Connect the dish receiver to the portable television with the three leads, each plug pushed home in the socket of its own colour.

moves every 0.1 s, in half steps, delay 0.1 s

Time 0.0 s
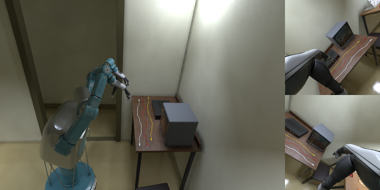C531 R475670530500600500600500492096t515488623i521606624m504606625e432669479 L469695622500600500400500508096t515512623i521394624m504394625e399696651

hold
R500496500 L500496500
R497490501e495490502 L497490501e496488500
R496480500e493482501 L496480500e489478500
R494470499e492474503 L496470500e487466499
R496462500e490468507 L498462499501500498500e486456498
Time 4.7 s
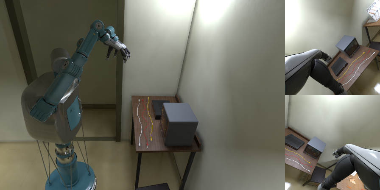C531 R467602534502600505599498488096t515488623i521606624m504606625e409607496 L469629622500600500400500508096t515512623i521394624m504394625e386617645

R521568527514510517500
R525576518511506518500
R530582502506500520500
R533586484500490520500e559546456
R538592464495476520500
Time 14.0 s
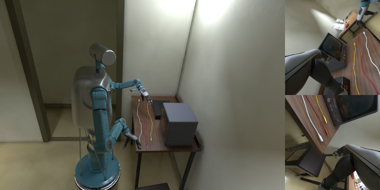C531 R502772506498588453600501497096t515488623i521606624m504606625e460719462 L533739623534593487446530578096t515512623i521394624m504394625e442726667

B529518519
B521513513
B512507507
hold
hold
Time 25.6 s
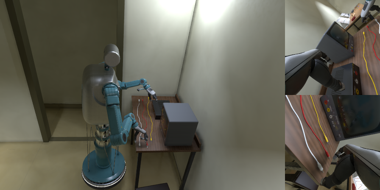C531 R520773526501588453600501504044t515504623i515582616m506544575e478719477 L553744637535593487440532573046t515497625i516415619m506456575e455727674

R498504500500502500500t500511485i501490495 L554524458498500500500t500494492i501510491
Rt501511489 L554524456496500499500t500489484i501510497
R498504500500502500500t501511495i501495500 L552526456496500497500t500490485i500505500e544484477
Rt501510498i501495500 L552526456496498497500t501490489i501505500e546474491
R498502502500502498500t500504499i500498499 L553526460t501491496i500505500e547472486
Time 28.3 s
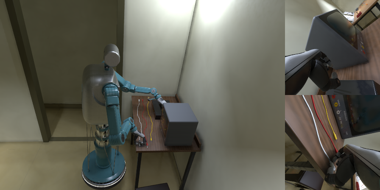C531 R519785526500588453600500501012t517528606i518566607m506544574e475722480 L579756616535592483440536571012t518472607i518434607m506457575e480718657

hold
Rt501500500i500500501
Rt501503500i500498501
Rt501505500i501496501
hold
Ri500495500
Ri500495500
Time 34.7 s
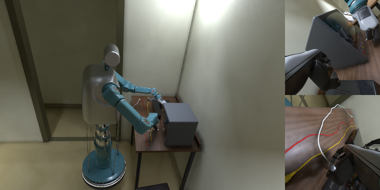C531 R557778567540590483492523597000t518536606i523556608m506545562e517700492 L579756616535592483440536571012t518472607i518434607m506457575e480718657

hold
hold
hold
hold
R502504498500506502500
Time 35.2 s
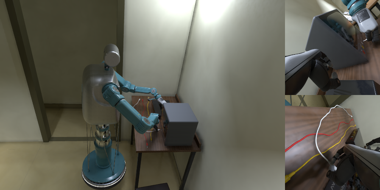C531 R558779567538591483492522597000t517536606i520556608m506545562e517700492 L579756616535592483440536571012t518472607i518434607m506457575e480718657

R506508499499512504500
R508508499499512504500
R508506499500510502500
R510502500
R512500500
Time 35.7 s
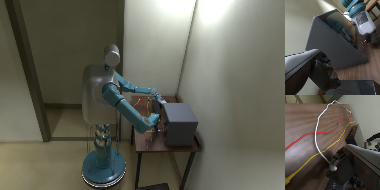C531 R559780567535592480499522597000t517536606i520556608m506545562e517702494 L579756616535592483440536571012t518472607i518434607m506457575e480718657

R510494502500500500500
R504490503
R506490501
R508494501t502508497i501492495
Rt502509496i501490494
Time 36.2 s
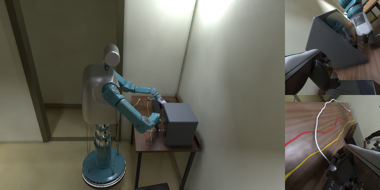C531 R561779567534592479499522597001t518536606i520557608m506545562e518701494 L579756616535592483440536571012t518472607i518434607m506457575e480718657

Rt502511495i501489493
Rt502512494i501488492
Rt502514493i501486491
Rt502514492i501486490
R506498499500492502500
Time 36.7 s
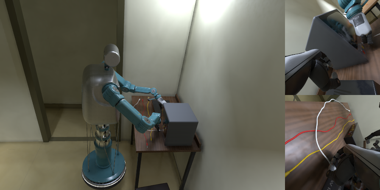C531 R561779567534592479499522597000t518536607i519557608m506545562e518701495 L579756616535592483440536571012t518472607i518434607m506457575e480718657

R511498498499486504500e513484506
R516498499e513486508
R518500501e509492508
R520498499
R523496498
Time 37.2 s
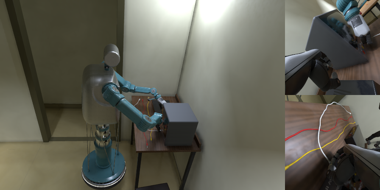C531 R563779567534592481493523597000t519536606i520557608m506545562e520699496 L579756616535592483440537571012t518472607i518434607m506457575e480718657

R521496497
R519496497500500498500
hold
hold
R509498497
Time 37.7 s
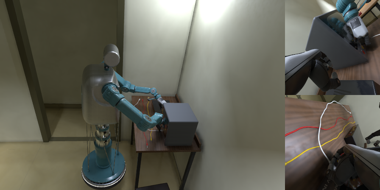C531 R564779567535592481493523597000t520536606i520557608m506545562e521699496 L579756616536592483440537571012t518472607i518434607m506457575e480718657

R502498498
R498498500
R494500501
R492500501
hold
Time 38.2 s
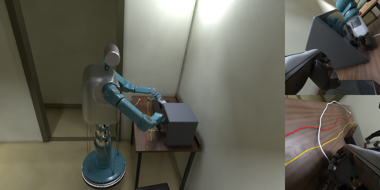C531 R564779567535592481493523597000t519536606i520557608m506545562e521699496 L579756616535592483440536571012t518472607i518434607m506457575e480718657

hold
Rt500511494i501489494
Rt500504498i500496498
Rt500499500i499500500
Rt500498500i499501500
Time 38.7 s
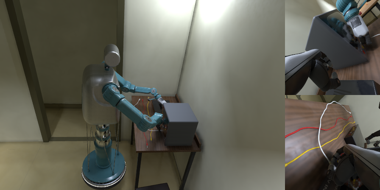C531 R564779567534592481493523597000t519536606i520557608m506545562e521699496 L579756616535592483440536571012t518472607i518434607m506457575e480718657

Rt500498500i500502499
Rt500498500i500503499
Rt501495501i500507500m500499502
Rt500493500i499507500m500499505
Rt499496500i498505500m500500506
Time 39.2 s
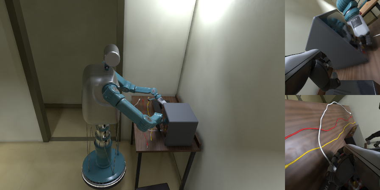C531 R563779567534592481493523597008t519531607i520563608m506545564e520699496 L579756616535592483440536571012t518472607i518434607m506457575e480718657

Rm500500506
R500498500i499500500m500500506
R496492501m500499505
R491484503
R483474503
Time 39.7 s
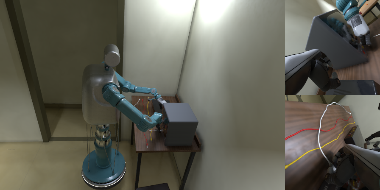C531 R563778567534592481493523597012t518528607i518566608m506544573e520698496 L579756616535592483440536571012t518472607i518434607m506457575e480718657

R477466502500504500500m500500501
R478468498500510498500
R481478495501518496500
R484492487501528496500
R487500484501534494500
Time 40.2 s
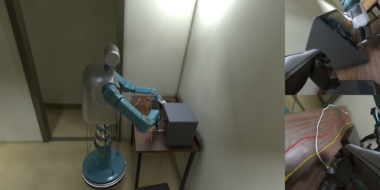C531 R557771567534591478503522597012t518528607i518566608m506544574e519697491 L579756616535592483440537571012t518472607i518434607m506457575e480718657

R489504482503536492500
R489504482503538492500
R489504482501538492500
R489506482501538492500
R488506484501536494500
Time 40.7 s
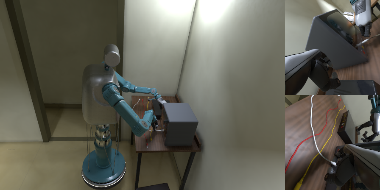C531 R554772562531590470533520592012t518528607i518566608m506544574e513702488 L579756616535592483440536571012t518472607i518434607m506457575e480718657

R488504484501536494500
R489504482501538492500
R491504482501538492500
R491504480501538492500
R491504480501536494500e490516509
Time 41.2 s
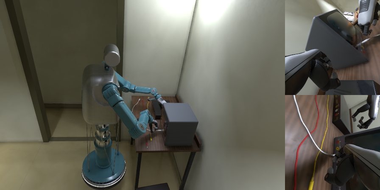C531 R551773557524589461566515573012t518528607i518566608m506544574e508708488 L579756616535592483440536571012t518472607i518434607m506457575e480718657

R489504482501536494500e492514511
R491504482499538492500
R489506480499538492500
R491506480501536494500
R491504480501536494500
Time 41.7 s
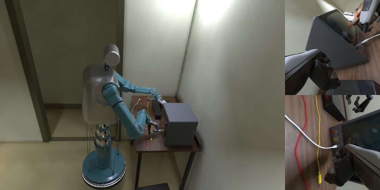C531 R548774552516588455586510550012t518528607i518566608m506544574e505713491 L579756616535592483440536571012t518472607i518434607m506457575e480718657

R491502480501538492500
R491504480501538492500
R491504480501536494500
R491504480501534494500
R493502483499532494500e496512513
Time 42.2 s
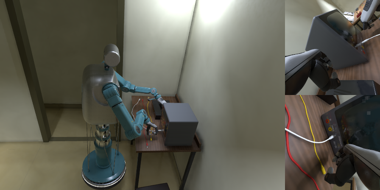C531 R545775546504588453599503515012t518528607i518566608m506544574e502718494 L579756616535592483440536571012t518472607i518434607m506457575e480718657

R494502489499524496500e500508512
R497502491500516498500 L500500500
hold
hold
hold
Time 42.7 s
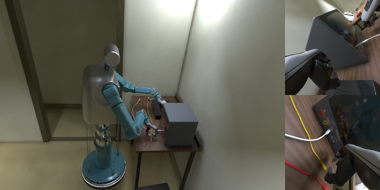C531 R544775543499588453600500499012t518528607i518566608m506544574e501720496 L579756616535592483440536571012t518472607i518434607m506457575e480718657

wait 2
R500516498500498500500
R501534496500496498500
R499540496t500503499i500497499m500500499
R498536498500498500500t500502500i500498500m500500501
R500528500t500503499i500497499m500500499
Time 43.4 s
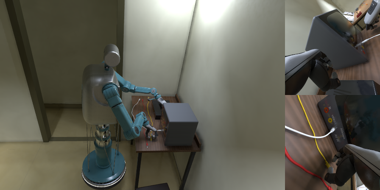C531 R544782543500588453600500500010t518530606i518564607m506544574e500721496 L579756616535592483440536571012t518472607i518434607m506457575e480718657

R500520500t499500500i500500501m500500501
Rt500499500
hold
hold
R500504500t500502500i500498500
Rt500505500i500495500
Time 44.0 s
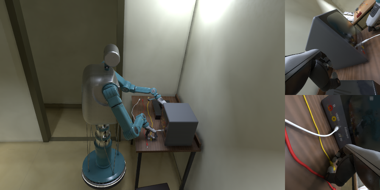C531 R544785543501588453600500501009t518530606i518563607m506543575e499722497 L579756616535592483440536571012t518472607i518434607m506457575e480718657

hold
Ri500496500
Rt500502500i500496500
Rt500502500i500496501
Rt500498500i500500501
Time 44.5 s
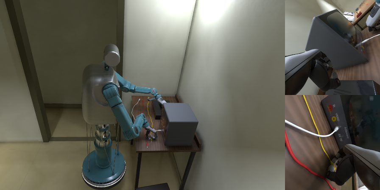C531 R544785543501588453600499501001t517535606i518558607m506543575e499722497 L579756616535592483440536571012t518472607i518434607m506457575e480718657

Rt500500499i500499499m500500499
Rt501503498i501497498m500500497
Rt501504498i501496498
Rm500500497
Rt501504499i501495499m500500497
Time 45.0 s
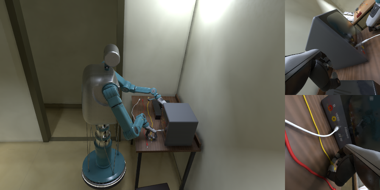C531 R544785543501588453600500501001t518535605i519558607m506543572e499722497 L579756616535592483440536571012t518472607i518434607m506457575e480718657

R498500500m500500497
R498494500t500505498m500500497
R498488500i500495498m500500497
R500482500t500504498i500496498m500500497
R500482500t500502499i500498499m500500497
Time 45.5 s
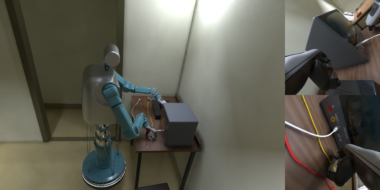C531 R544784543500588453600500501001t517535606i519557608m506544568e499722497 L579756616535592483440536571012t518472607i518434607m506457575e480718657

R502484498m500501499
R502490500
Rm500500501
hold
hold
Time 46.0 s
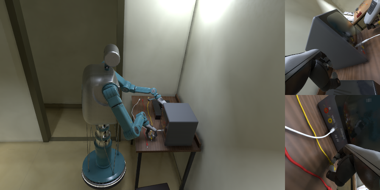C531 R544781543500588453600500501001t517534606i519557608m506544566e499721496 L579756616535592483440536571012t518472607i518434607m506457575e480718657

R500494502498498500500t501504498i501496498
R499488504498494500500t501507497i501494497m500501499
R500482510494486501500m500501498
R502478514490478500500i501493497
R503476521486472500500m500500498e520486503
R504476525486468502500
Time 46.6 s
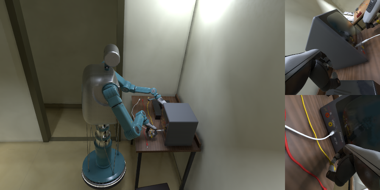C531 R544777545505586449599500511001t518535606i518557608m506545564e501720496 L579756616535592483440536571012t518472607i518434607m506457575e480718657

R502478525486464502500
R502478525486464502500
R502478525484466501500
R502478525484466501500
R504478525486464502500
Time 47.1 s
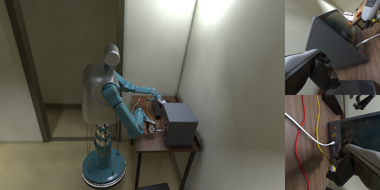C531 R546771550520579443593504538001t518534606i518556608m506545563e506717497 L579756616535592483440536571012t518472607i518434607m506457575e480718657

R502478523486464502500
R502478523486464502500
R504482523485464504500e522480500
R504490523489464506500e521478497
R506498525492466509500
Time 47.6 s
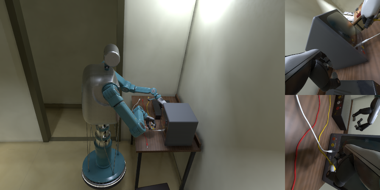C531 R547765557540571442573514567001t518534606i518556608m506545563e510713497 L579756616535592483440537571012t518472607i518434607m506457575e480718657

R506506525494466511500
R508514526496464513500
R508516526497464516500
R510514528499464516500t501508496i502493495
R510514528499464516500t501510495i502491494
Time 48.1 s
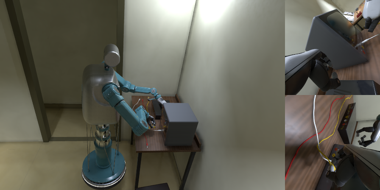C531 R549766564549572451549524584001t518534606i518556608m506545563e514708496 L579756616535592483440536571012t518472607i518434607m506457575e480718657

R510514526497464516500t501511495i502490494
R508514526497466516500t502512494i502489493
R510516526497466516500t501511495i501490494
R512518524497468516500t501512494i501489493e522476514
R515522521499472516500t502514493i502487492e521478518
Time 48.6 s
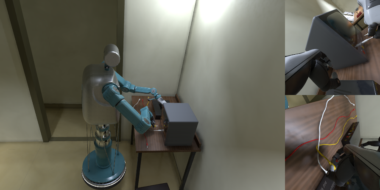C531 R552771572552579467512531594001t518535606i519556608m506545563e518703497 L579756616535592483440536571012t518472607i518434607m506457575e480718657

R518526515499482516500t502515491i503486491e517486519
R519530507499490516500e513494520
R518524503500496512500t502514492i503488492e510496516
R512514500t501509495i502491495m500501499
R504506499500500502500t500507496i501494496
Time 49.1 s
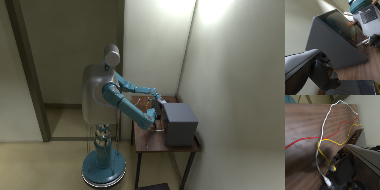C531 R557778576545585474494532595001t518535607i518556608m506545563e522700502 L579756616535592483440536571012t518472607i518434607m506457575e480718657

R500502500
hold
hold
hold
R504502501499500508500
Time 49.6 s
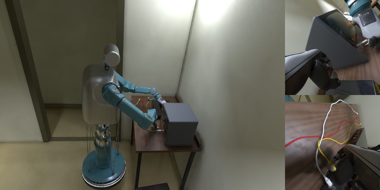C531 R557779576545586474493532594001t518535607i518557608m506546562e522700502 L579756616535592483440536571012t518472607i518434607m506457575e480718657

R508504501498498514500
R510502502499498516500
R510500502500500514500
R512500502
R514500502
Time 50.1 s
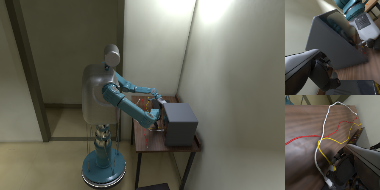C531 R558779576537589474489532594001t518535607i518557608m506546562e524698505 L579756616535592483440536571012t518472607i518434607m506457575e480718657

R512498500
R510496502
R508496501
Rt500508496i502492496
Rt500510495i502491495
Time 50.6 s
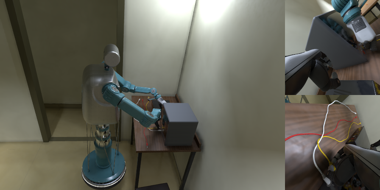C531 R561779576535590474489532594001t518535607i519557608m506546562e525698506 L579756616535592483440536571012t518472607i518434607m506457575e480718657

Rt500511494i502489494
Rt500513493i502488493
Rt501514492i503487492
R504500499t501515491i503486491
R508500499500504498500
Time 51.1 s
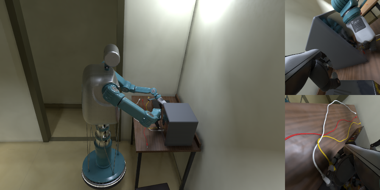C531 R561779576535590474489532594001t518535607i518556608m506546562e525698506 L579756616535592483440536571012t518472607i518434607m506457575e480718657

R512498498500508498500
R516498499
R520498499
R523498498
R523498496
